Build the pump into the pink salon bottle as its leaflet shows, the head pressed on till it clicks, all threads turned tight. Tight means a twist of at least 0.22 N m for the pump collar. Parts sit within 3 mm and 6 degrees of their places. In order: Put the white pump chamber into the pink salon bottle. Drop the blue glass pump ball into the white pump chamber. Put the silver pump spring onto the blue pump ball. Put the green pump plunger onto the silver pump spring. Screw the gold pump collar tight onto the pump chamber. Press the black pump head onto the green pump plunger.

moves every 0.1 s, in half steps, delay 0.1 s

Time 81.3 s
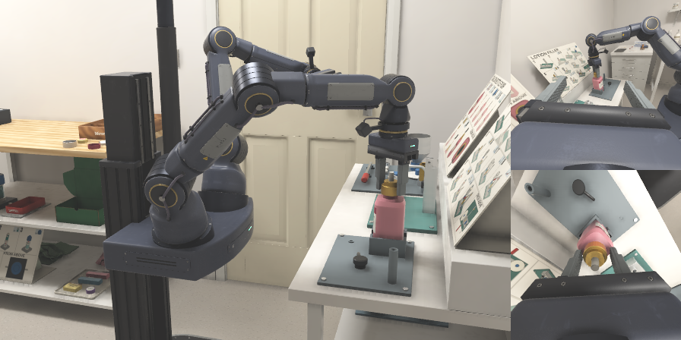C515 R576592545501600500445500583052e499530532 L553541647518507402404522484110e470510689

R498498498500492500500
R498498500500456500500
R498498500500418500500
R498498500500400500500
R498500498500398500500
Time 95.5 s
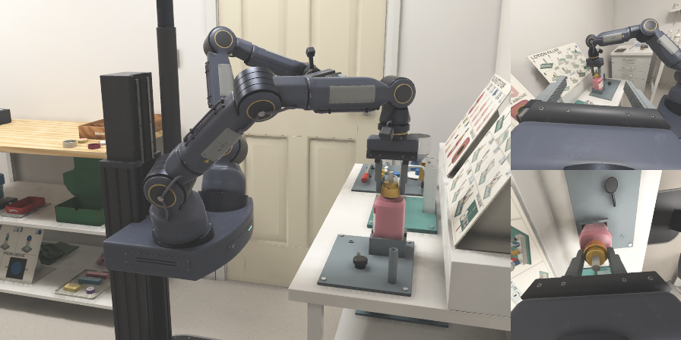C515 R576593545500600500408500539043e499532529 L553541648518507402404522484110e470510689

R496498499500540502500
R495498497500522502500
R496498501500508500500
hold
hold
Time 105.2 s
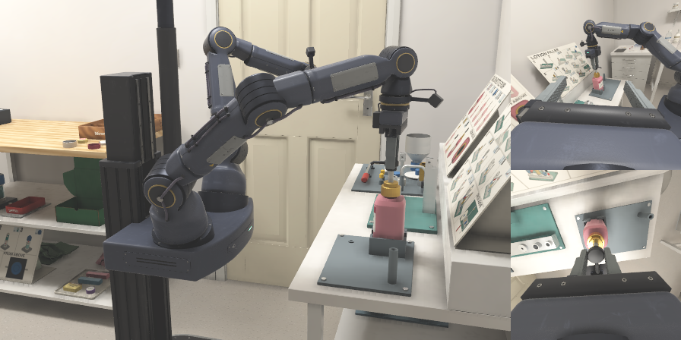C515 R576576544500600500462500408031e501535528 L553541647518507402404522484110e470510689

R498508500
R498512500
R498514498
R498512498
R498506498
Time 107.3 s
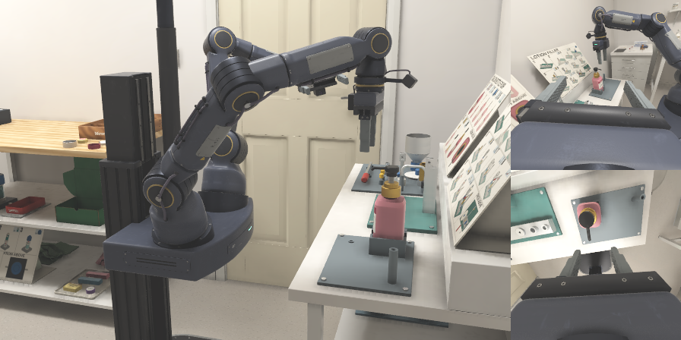C515 R560566547500600500462500408056e489527525 L553541647518507402404522484110e470510689

R430490509
R462496504
hold
hold
hold
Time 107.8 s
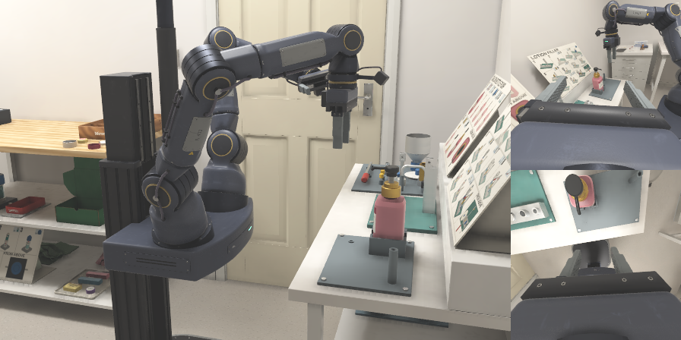C515 R548565548500600500462500408056e475521522 L553541647518507402404522484110e470510689

hold
hold
hold
hold
hold
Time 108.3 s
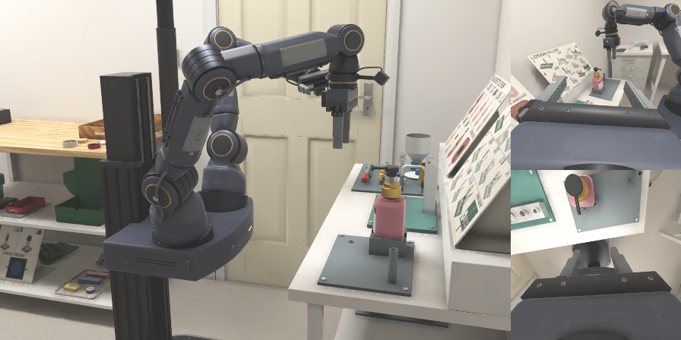C515 R548565548500600500462500408056e475521522 L553541647518507402404522484110e470510689

hold
hold
hold
hold
hold
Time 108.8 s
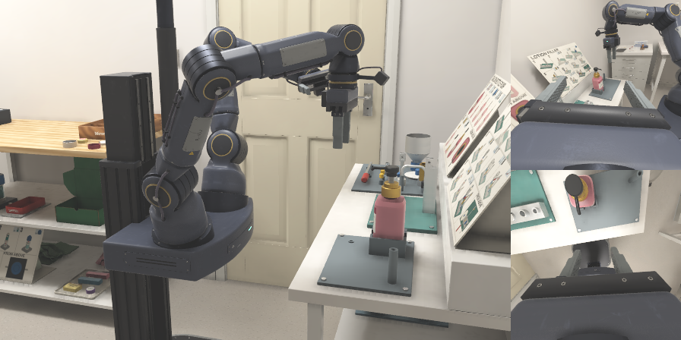C515 R548565548500600500462500408056e475521522 L553541647518507402404522484110e470510689

done
